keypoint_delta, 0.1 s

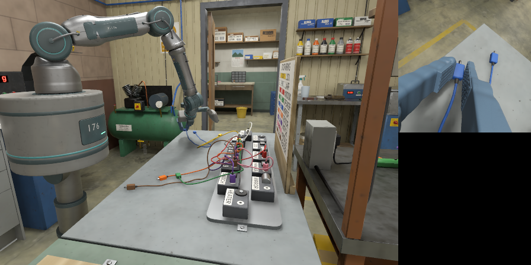R -80 319 1327, -20 69 69, 96 0 28, 15. Base. Camera 1237, 0 25 97, 100 2 0

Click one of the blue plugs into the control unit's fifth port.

R488484453517519483488519475 B500500500
